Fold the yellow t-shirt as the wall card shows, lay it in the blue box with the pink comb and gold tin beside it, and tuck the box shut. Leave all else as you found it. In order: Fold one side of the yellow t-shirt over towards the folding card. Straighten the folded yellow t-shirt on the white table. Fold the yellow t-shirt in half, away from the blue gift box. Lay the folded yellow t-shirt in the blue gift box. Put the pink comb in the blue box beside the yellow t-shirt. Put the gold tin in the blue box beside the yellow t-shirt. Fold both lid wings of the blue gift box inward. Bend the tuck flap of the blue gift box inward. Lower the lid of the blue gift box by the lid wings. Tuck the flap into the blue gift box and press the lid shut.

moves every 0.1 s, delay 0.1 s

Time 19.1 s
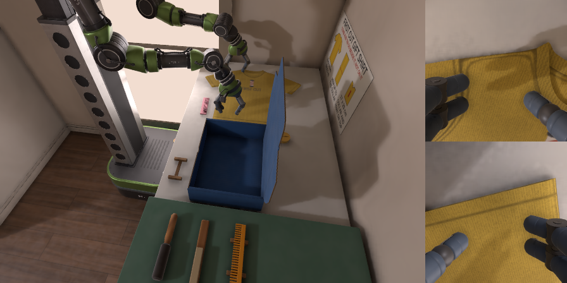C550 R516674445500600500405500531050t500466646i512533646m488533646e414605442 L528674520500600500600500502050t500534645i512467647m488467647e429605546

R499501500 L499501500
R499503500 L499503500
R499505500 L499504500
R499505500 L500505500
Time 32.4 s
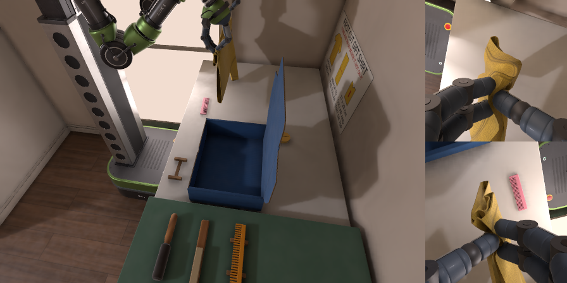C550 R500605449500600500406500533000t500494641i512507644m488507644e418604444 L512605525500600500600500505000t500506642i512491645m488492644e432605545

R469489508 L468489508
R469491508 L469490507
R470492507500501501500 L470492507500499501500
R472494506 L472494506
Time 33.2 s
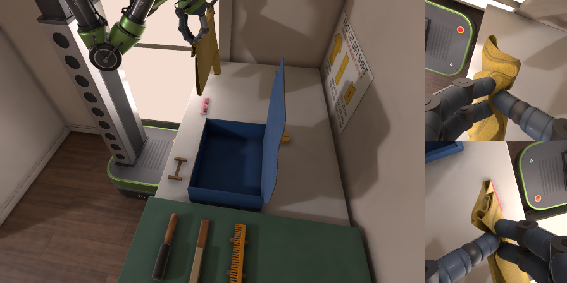C550 R484600453500600500406500535000t500494641i512507644m488507644e409605443 L495600529500600500600500507000t500506642i512491645m488492645e421606548

hold
hold
hold
hold
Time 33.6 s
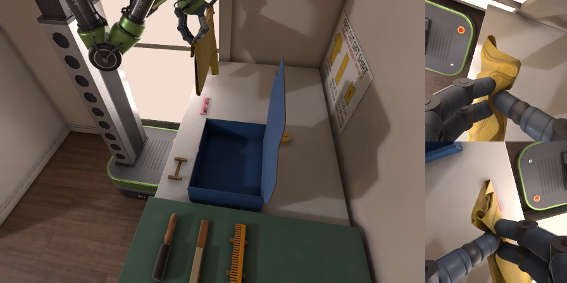C550 R484600453499600500406499535000t500494641i512507644m488507644e409605443 L496600529499600500600501507000t500506642i512491645m488492645e421606548

hold
hold
hold
hold
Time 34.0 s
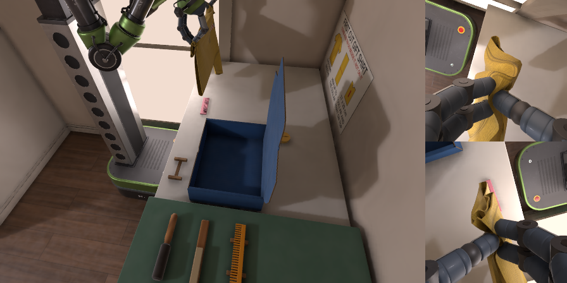C550 R484600453499600500406499535000t500494641i512507644m488507644e409605443 L495600529499600500600501507000t500506642i512491645m488492644e421606548

hold
hold
hold
hold
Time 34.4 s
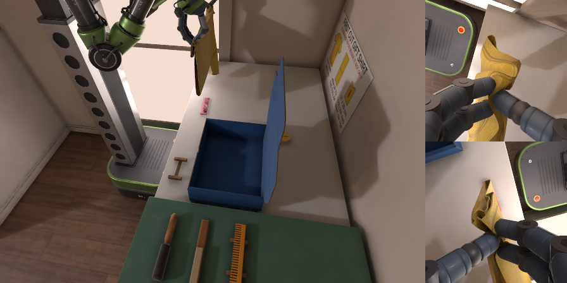C550 R484600453499600500406499535000t500494641i512507644m488507644e409605443 L495600529499600500600501507000t500506642i512491645m488492645e421606548

hold
hold
hold
hold
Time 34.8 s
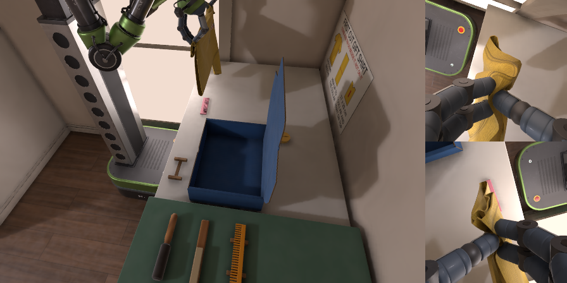C550 R484600453499600500406499535000t500494641i512507644m488507644e409605443 L495600529499600500600501507000t500506642i512491645m488492645e421606548

hold
hold
hold
hold
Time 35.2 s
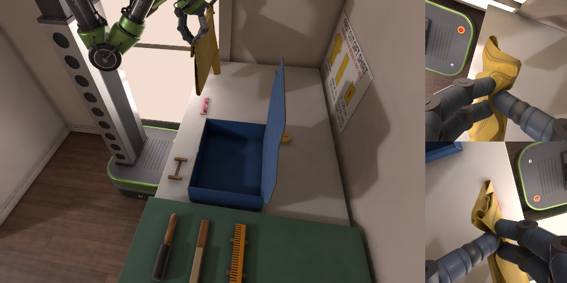C550 R484600453499600500406499535000t500494641i512507644m488507644e409605443 L495600529499600500600501507000t500506642i512491645m488492645e421606548

hold
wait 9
R492501502500501502500 L491501502501499504500
R486503503501501505500 L483503504502499509500
R480505504501500508500 L478504505502500513500
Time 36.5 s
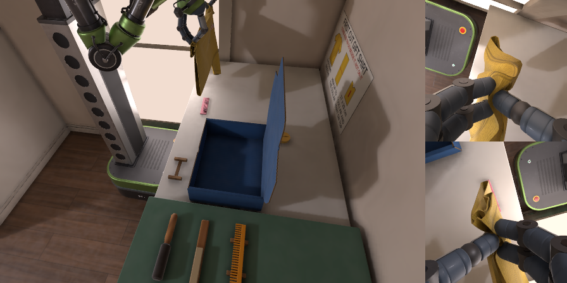C550 R483601453498600500407498536000t500494641i512507644m488507644e408605443 L494601529497600500600503507000t500506642i512491645m488492645e421606548

R480505504501500508500 L478505505502500514500
R485504503501500506500 L484504504502500510500
R494505501 L493505502
R506510498 L506510499500500500500
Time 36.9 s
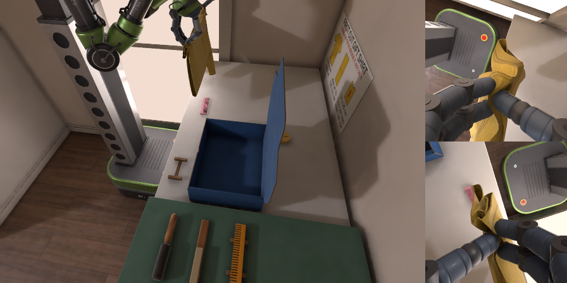C550 R477602455490600501407490536000t500494641i512507644m488507644e407605442 L488602530484599502598516508000t500506641i512491645m488492645e422606548

R518517496500500499500 L518517497500500498500
R525522495 L526522495499500497500
R529524495500500498500 L530524495499500496500
R529525495500500498500 L530524494499500495500
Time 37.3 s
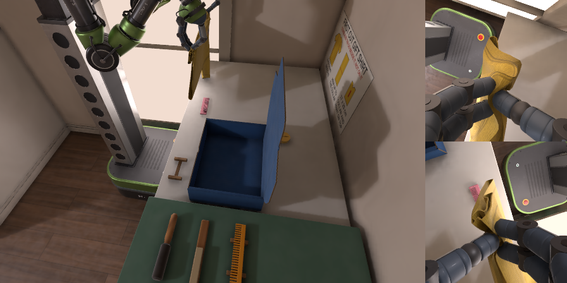C550 R483608454490600502407490536000t500494641i512507644m488507644e407605442 L494608530485599502599515508000t500506641i512491645m488492645e422606548

R529525495500500497500 L530524495499500495500
R529524495 L529524495499500495500
R529524495499500497500 L529525495499500495500
R529524495 L530525495499500495500
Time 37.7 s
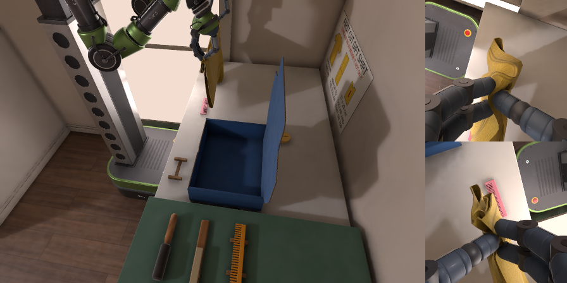C550 R493617452492600502407492536000t500494641i512507644m488507644e409605442 L504616528490599501599510507000t500506642i512491645m488492645e423606548

R527523495499500498500 L528523495500500495500
R519516496500500498500 L520516497
L510508498500500498500
hold
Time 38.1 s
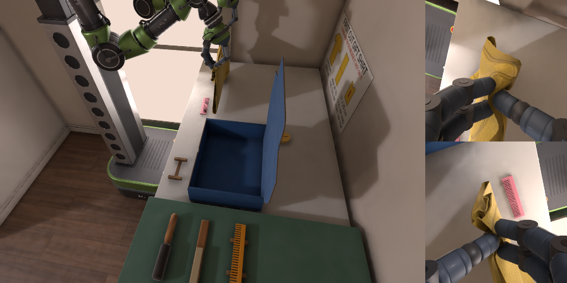C550 R502624451494600501407494536000t500494641i512507644m488507644e412605443 L514624526494600501600506507000t500506642i512491645m488492645e425606547

hold
hold
R499500500
hold
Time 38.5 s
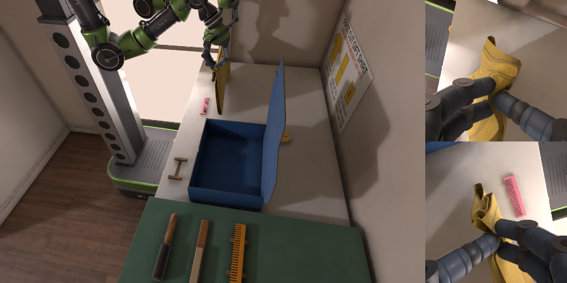C550 R502624451495600501407495536000t500494641i512507644m488507644e412605443 L514624526495600501600505507000t500506642i512491645m488492645e425606547

hold
hold
hold
hold
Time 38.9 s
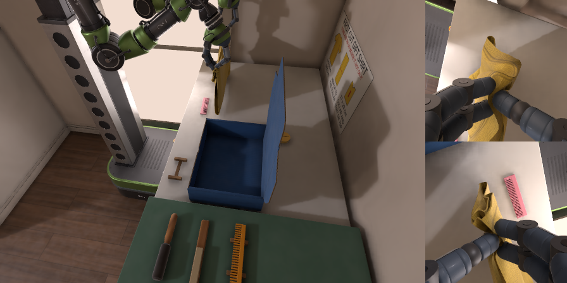C550 R502624451495600501407495536000t500494641i512507644m488507644e412605443 L514624526494600501600505507000t500506642i512491645m488492645e425606547

hold
hold
hold
hold
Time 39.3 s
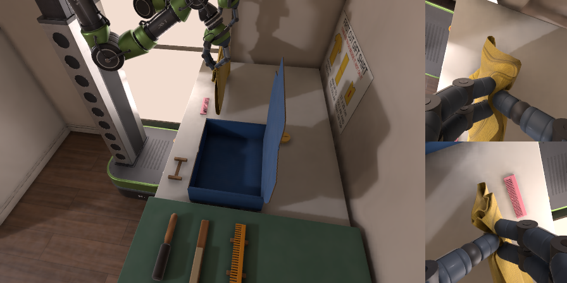C550 R502624451495600501407495536000t500494641i512507644m488507644e412605443 L514624526494600501600505507000t500506642i512491645m488492645e425606547

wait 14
R506502499 L506503499
R513506498 L513506498
R519510496 L519509497
R523512496 L522512496
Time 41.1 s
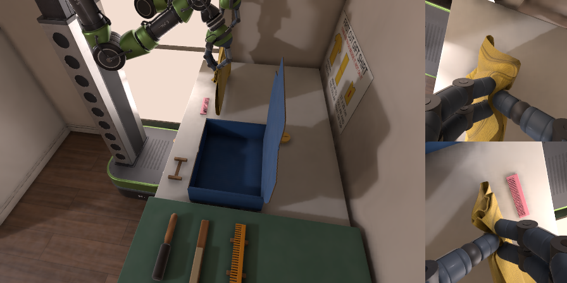C550 R506626450495600501407495536000t500494641i512507644m488507644e415605443 L517626526494600501600506507000t500506642i512491645m488492645e428605546

R525513495 L525514496
R526515496 L525515496
R526517495499501499500 L526517496
R526519495 L526519495
